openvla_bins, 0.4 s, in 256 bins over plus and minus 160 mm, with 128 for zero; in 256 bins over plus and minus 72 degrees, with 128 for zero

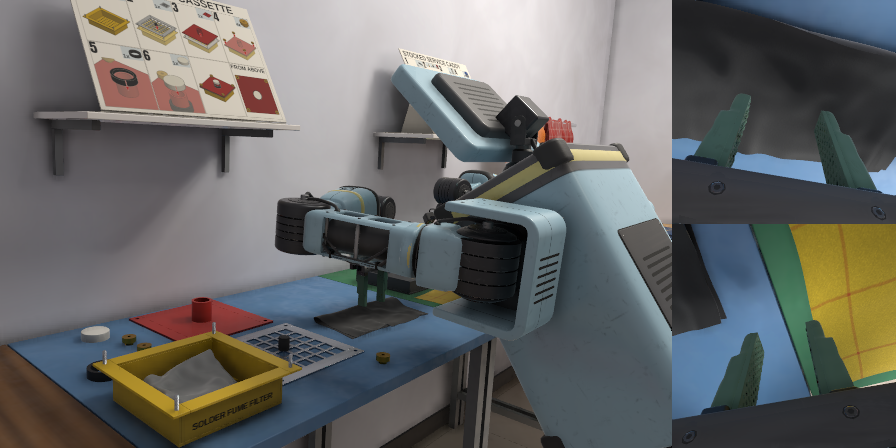R 278 127 1382, -3 99 15, 73 -8 68, 35. L 84 174 1293, -4 99 14, 71 -7 70, 53. Base. Camera 410, 4 -99 -15

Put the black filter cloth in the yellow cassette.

130 127 130 128 128 128 82 128 133 129 128 128 128 123 128 128 128
